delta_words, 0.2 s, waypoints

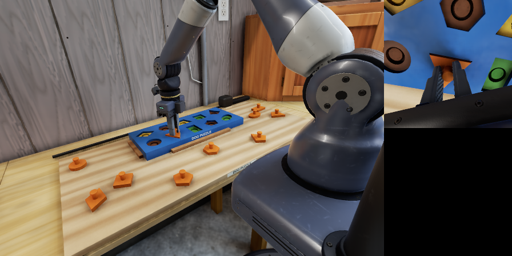R -84 307 642, 0 100 0, 47 0 88, 17. Base. Camera 372, -3 42 91, 100 6 0

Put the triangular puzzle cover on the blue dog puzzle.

R down 2 tipaway 0 close 3 B501500501
